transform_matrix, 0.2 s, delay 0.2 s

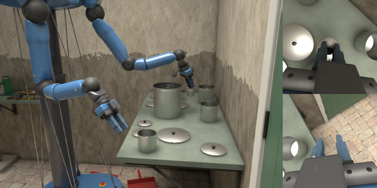R 529 -253 170, 67 -6 -74, -8 -100 0, 30. L 604 495 185, 28 29 -91, 72 -70 0, 16. Base. Camera 1034 -1028 584, -45 85 -28, 89 46 -3
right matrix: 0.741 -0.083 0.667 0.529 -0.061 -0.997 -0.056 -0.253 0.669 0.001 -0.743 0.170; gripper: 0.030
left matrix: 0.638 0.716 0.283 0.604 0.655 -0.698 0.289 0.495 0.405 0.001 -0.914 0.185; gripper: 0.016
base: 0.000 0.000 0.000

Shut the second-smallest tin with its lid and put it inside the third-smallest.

right matrix: 0.740 -0.084 0.667 0.529 -0.062 -0.996 -0.057 -0.253 0.669 0.001 -0.743 0.170
left matrix: 0.606 0.748 0.269 0.552 0.686 -0.663 0.299 0.582 0.403 0.003 -0.915 0.187; gripper: 0.000
